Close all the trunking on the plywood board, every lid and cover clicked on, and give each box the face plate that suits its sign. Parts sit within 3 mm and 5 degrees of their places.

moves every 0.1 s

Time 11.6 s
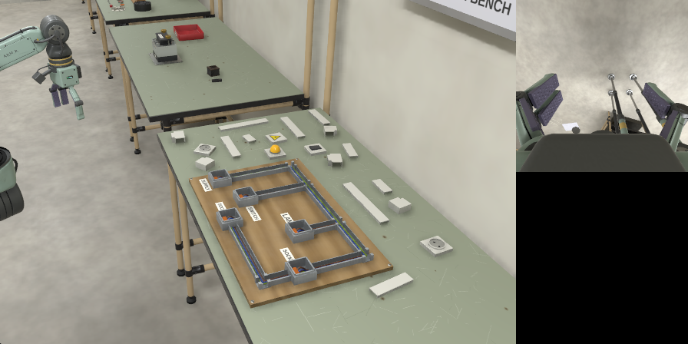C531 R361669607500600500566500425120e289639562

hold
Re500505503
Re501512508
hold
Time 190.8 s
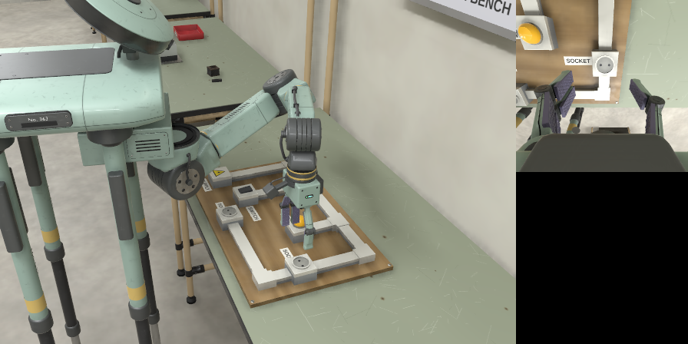C531 R522686487500600499535499406090e518640577

R490472506
R494484504
hold
hold
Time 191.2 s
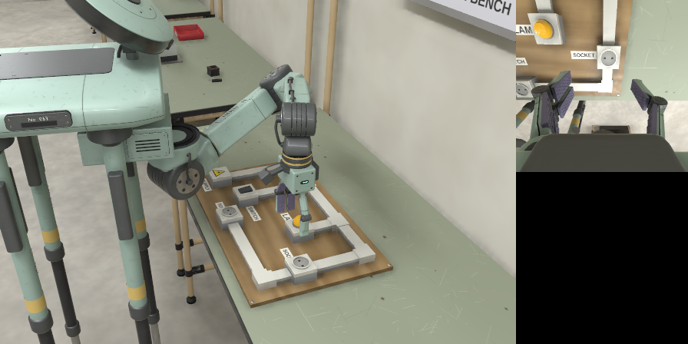C531 R520680489500600499535499406090e516637578

hold
hold
hold
hold
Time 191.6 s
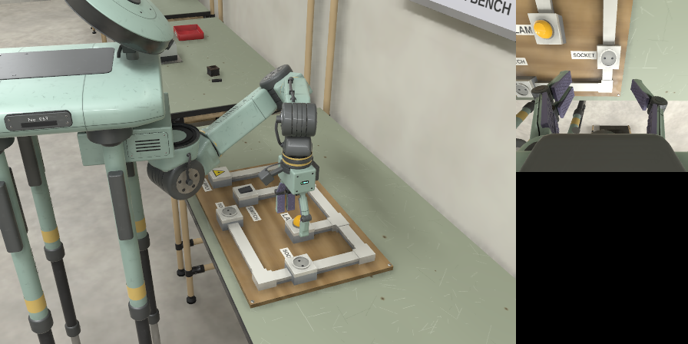C531 R520680489500600499535499406090e516637577

hold
hold
hold
hold
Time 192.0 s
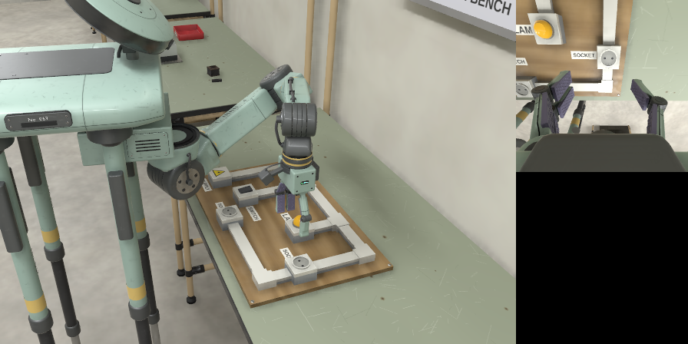C531 R520680489500600499535500406090e516637577

done
